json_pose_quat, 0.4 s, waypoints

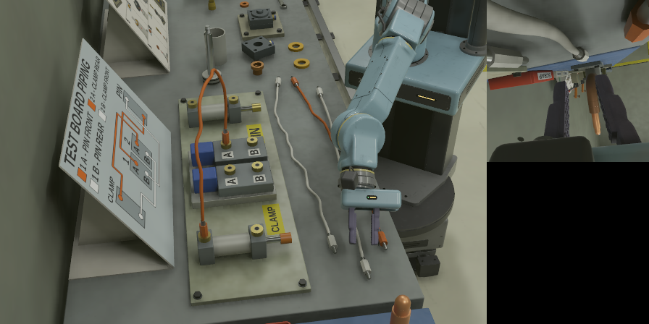R 881 235 46, 73 35 -59, -45 89 -2, 27. Base. Camera 1678 540 909, -64 -44 -63, -53 85 -5
{"arm": {"position": [0.881, 0.235, 0.046], "rotation": [0.442, -0.209, 0.867, 0.096], "gripper": 0.027}, "base": [0.000, 0.000, 0.000]}

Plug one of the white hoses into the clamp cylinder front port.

{"arm": {"position": [0.898, 0.250, 0.030]}}
